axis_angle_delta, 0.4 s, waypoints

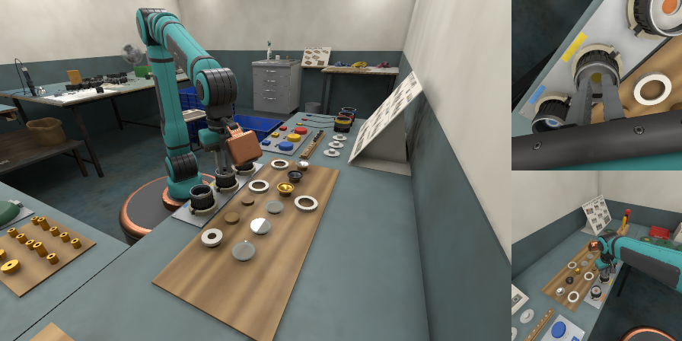R 407 -409 62, 0 0 -100, 81 59 0, 14. Camera 586 -986 391, -13 86 -49, 99 14 -2

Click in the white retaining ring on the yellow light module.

position: -0.1 0.0 -1.9
